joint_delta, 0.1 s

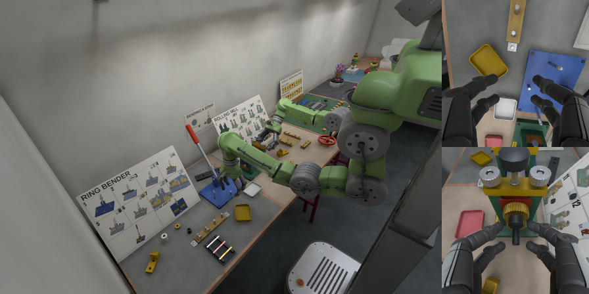R joints 6 8 60 23 84 -118 34, 571 -75 94, -2 70 -72, 100 3 0, 36, tips 18 -26 147, 18 26 147, -18 25 146, -18 -25 146. L joints 14 -18 77 51 124 143 -63, 480 301 110, 0 0 -100, 99 13 0, 54, tips 19 34 147, 18 -35 146, -18 -34 146, -18 34 147. Torso joints 741. Base. Camera -21 799 841, 61 -55 -58, -71 -71 -7

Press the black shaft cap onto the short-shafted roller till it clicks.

R508505500496494491500501t500500500i500500500m500500500r500500500 L500500500500500500500501t500500500i500499500m500500500r500500500 B500500500
